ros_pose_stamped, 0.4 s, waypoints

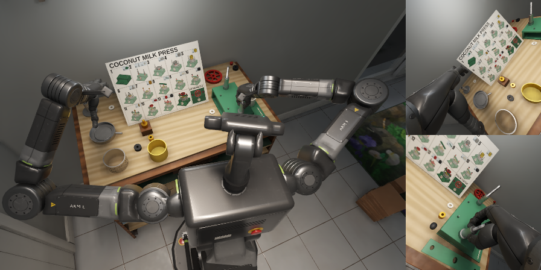R 443 -181 146, 0 0 -100, 97 26 0, 12, tips 13 34 124, 24 59 126, 7 62 125, -10 43 56, -22 42 51. L 372 368 320, 0 0 -100, -98 18 0, 96, tips 15 36 107, 21 -129 107, 4 -130 109, -13 -130 105, -31 -125 84. Base. Camera -229 139 977, 54 -12 -83, -19 -98 1
right_pose: {position: {x: 0.4429, y: -0.1813, z: 0.1463}, orientation: {x: -0.609, y: -0.793, z: 0.000, w: 0.003}}
right_gripper: {position: 0.0120}
right_thumb: {thumb_x: 0.0127, thumb_y: 0.0335, thumb_z: 0.1242}
right_index: {index_x: 0.0244, index_y: 0.0595, index_z: 0.1261}
right_middle: {middle_x: 0.0067, middle_y: 0.0616, middle_z: 0.1254}
right_ring: {ring_x: -0.0100, ring_y: 0.0430, ring_z: 0.0558}
right_little: {little_x: -0.0218, little_y: 0.0417, little_z: 0.0509}
left_pose: {position: {x: 0.3716, y: 0.3679, z: 0.3200}, orientation: {x: -0.641, y: 0.767, z: 0.002, w: 0.000}}
left_gripper: {position: 0.0960}
left_thumb: {thumb_x: 0.0149, thumb_y: 0.0359, thumb_z: 0.1067}
left_index: {index_x: 0.0211, index_y: -0.1293, index_z: 0.1072}
left_middle: {middle_x: 0.0038, middle_y: -0.1303, middle_z: 0.1087}
left_ring: {ring_x: -0.0127, ring_y: -0.1301, ring_z: 0.1053}
left_little: {little_x: -0.0305, little_y: -0.1246, little_z: 0.0839}
base: {forward: 0.0000, left: 0.0000, turn_left: 0.000}

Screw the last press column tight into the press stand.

right_pose: {position: {x: 0.4419, y: -0.1804, z: 0.1476}, orientation: {x: -0.611, y: -0.792, z: 0.000, w: 0.003}}
right_gripper: {position: 0.0154}
right_thumb: {thumb_x: 0.0125, thumb_y: 0.0310, thumb_z: 0.1243}
right_index: {index_x: 0.0249, index_y: 0.0618, index_z: 0.1261}
right_middle: {middle_x: 0.0072, middle_y: 0.0640, middle_z: 0.1255}
right_ring: {ring_x: -0.0102, ring_y: 0.0433, ring_z: 0.0556}
right_little: {little_x: -0.0214, little_y: 0.0417, little_z: 0.0509}
left_pose: {position: {x: 0.3831, y: 0.3781, z: 0.2947}, orientation: {x: -0.625, y: 0.781, z: 0.003, w: 0.000}}
left_thumb: {thumb_x: 0.0149, thumb_y: 0.0334, thumb_z: 0.1094}
left_index: {index_x: 0.0210, index_y: -0.1234, index_z: 0.1127}
left_middle: {middle_x: 0.0039, middle_y: -0.1240, middle_z: 0.1139}
left_ring: {ring_x: -0.0127, ring_y: -0.1244, ring_z: 0.1109}
left_little: {little_x: -0.0293, little_y: -0.1200, little_z: 0.0897}
